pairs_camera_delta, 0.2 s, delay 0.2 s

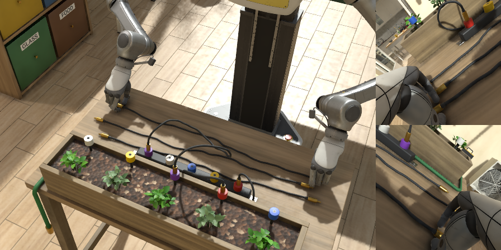R -237 -64 1568, -4 70 71, -45 62 -64, 12, tips 16 31 122, 18 70 124, 7 47 80, -11 43 72. L 390 167 1353, -1 72 69, 45 -62 65, 12, tips 16 -31 122, 18 -70 123, 7 -47 80, -11 -43 71. Base. Camera 1097, 1 -69 -72

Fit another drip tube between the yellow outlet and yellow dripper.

R: position x=+0 y=+1 z=+1 rotation rx=+0.1 ry=+0.1 rz=+0.0 grip=-10 thumb thumb_x=+2 thumb_y=+8 thumb_z=+0 index index_x=+1 index_y=-7 index_z=+0 middle middle_x=+0 middle_y=+0 middle_z=+0 ring ring_x=+0 ring_y=+0 ring_z=+0 | L: position x=+0 y=+1 z=+2 rotation rx=+0.1 ry=+0.1 rz=+0.0 grip=-11 thumb thumb_x=+2 thumb_y=-8 thumb_z=+0 index index_x=+1 index_y=+7 index_z=+0 middle middle_x=+0 middle_y=+0 middle_z=+0 ring ring_x=+0 ring_y=+0 ring_z=+0 | base forward=+0 left=+0 turn_left=+0.0
